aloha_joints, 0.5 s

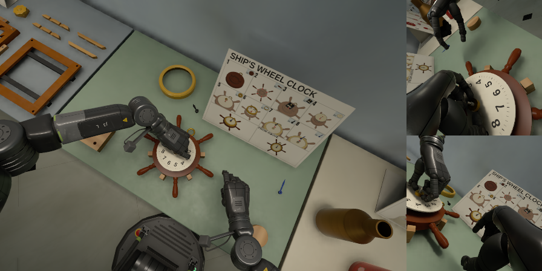R joints 58 43 -97 107 -18 -35 95, 477 -49 96, 37 32 -87, 77 42 48, 30, tips 14 16 125, 15 77 125, 6 43 74, -10 40 66, -22 39 59. L joints 65 37 -85 71 -70 56 110, 492 148 61, -1 0 -100, -1 100 0, 16, tips 17 -25 106, 17 -69 108, 6 -43 74, -10 -40 66, -21 -39 59. Torso joints 378. Base. Camera 361 9 788, 30 11 -95, 50 -86 6
[1.136, 0.650, -1.485, 1.246, -1.217, 0.975, 1.928, 0.16, 0.017, -0.025, 0.106, 0.017, -0.069, 0.108, 0.006, -0.043, 0.074, -0.010, -0.040, 0.066, -0.021, -0.039, 0.059, 1.010, 0.748, -1.686, 1.870, -0.309, -0.610, 1.656, 0.31, 0.014, 0.016, 0.125, 0.015, 0.077, 0.125, 0.006, 0.043, 0.074, -0.010, 0.040, 0.066, -0.022, 0.039, 0.059, 0.378, 0.000, 0.000, 0.000]

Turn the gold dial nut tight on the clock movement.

[1.134, 0.643, -1.480, 1.233, -1.208, 0.990, 1.899, 0.08, 0.017, -0.030, 0.106, 0.018, -0.063, 0.108, 0.006, -0.043, 0.074, -0.010, -0.040, 0.066, -0.021, -0.039, 0.059, 1.010, 0.749, -1.686, 1.872, -0.310, -0.611, 1.656, 0.31, 0.015, 0.016, 0.125, 0.015, 0.078, 0.125, 0.006, 0.044, 0.075, -0.010, 0.040, 0.067, -0.021, 0.039, 0.059, 0.378, 0.000, 0.000, 0.000]
